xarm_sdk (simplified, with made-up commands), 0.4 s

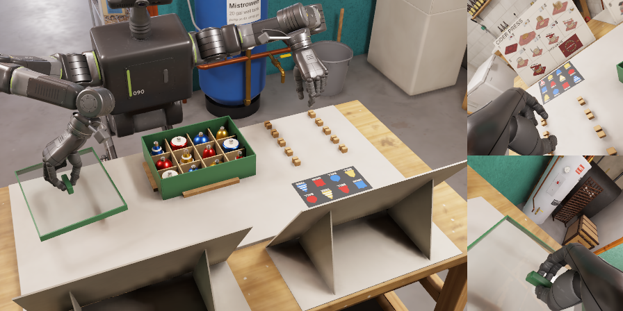R 501 -317 970, 2 -4 -100, 10 -99 4, 9, tips 15 34 124, 24 57 125, 6 58 125, -10 40 60, -21 39 54. L 474 354 1027, 5 0 -100, -100 -9 -5, 17, tips 15 -24 124, 15 -70 125, 7 -43 74, -10 -40 66, -21 -39 60. Base. Camera 1575 -297 1852, -72 28 -63, 37 93 -1
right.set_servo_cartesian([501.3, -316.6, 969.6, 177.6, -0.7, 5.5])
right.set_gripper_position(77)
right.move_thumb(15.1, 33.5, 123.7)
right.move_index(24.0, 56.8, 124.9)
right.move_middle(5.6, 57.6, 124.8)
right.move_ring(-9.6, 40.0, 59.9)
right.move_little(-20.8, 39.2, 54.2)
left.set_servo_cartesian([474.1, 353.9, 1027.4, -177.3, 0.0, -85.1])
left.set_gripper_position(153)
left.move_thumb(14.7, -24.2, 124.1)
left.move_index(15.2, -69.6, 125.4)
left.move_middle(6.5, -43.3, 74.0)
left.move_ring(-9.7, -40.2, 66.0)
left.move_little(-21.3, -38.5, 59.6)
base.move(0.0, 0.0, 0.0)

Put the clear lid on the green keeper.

right.set_servo_cartesian([492.0, -253.4, 1019.2, 176.7, -1.8, 24.1])
right.set_gripper_position(0)
right.move_thumb(17.3, 55.0, 115.6)
right.move_index(22.0, 47.0, 120.9)
right.move_middle(5.3, 47.9, 120.3)
right.move_ring(-9.6, 41.0, 57.5)
right.move_little(-21.0, 40.2, 51.8)
left.set_servo_cartesian([474.4, 354.3, 1027.0, -177.4, 0.0, -85.1])
left.set_gripper_position(151)
left.move_thumb(14.7, -24.3, 124.2)
left.move_index(15.0, -69.8, 125.3)
left.move_middle(6.5, -43.5, 74.2)
left.move_ring(-9.7, -40.2, 66.2)
left.move_little(-21.0, -38.5, 59.7)
